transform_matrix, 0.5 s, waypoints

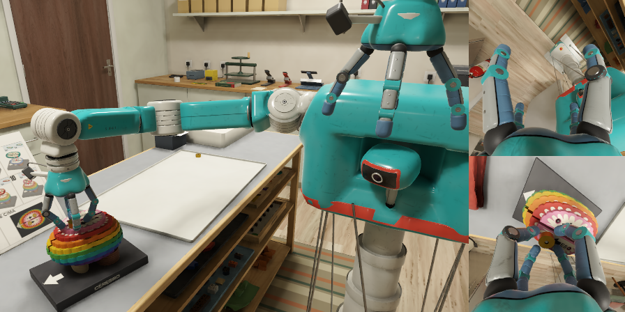R 448 -607 159, -1 0 -100, -87 49 1, 35, tips 0 -24 123, 24 0 123, 0 24 123, -24 0 123. L 418 -18 457, 0 0 -100, 0 -100 0, 126, tips 0 73 123, 73 0 123, 0 -73 123, -73 0 123. Base. Camera 865 -6 550, -84 -42 -35, -45 89 1
right matrix: -0.486 -0.874 -0.008 0.448 -0.874 0.486 -0.002 -0.607 0.006 0.006 -1.000 0.159; gripper: 0.035; thumb: 0.000 -0.024 0.123; index: 0.024 0.000 0.123; middle: 0.000 0.024 0.123; ring: -0.024 0.000 0.123
left matrix: 1.000 -0.001 0.000 0.418 -0.001 -1.000 -0.003 -0.018 0.000 0.003 -1.000 0.457; gripper: 0.126; thumb: 0.000 0.073 0.123; index: 0.073 0.000 0.123; middle: 0.000 -0.073 0.123; ring: -0.073 0.000 0.123
base: 0.000 0.000 0.000

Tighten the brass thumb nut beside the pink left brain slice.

right matrix: 0.572 -0.820 -0.006 0.449 -0.820 -0.572 0.000 -0.607 -0.003 0.005 -1.000 0.160; middle: 0.000 0.024 0.122
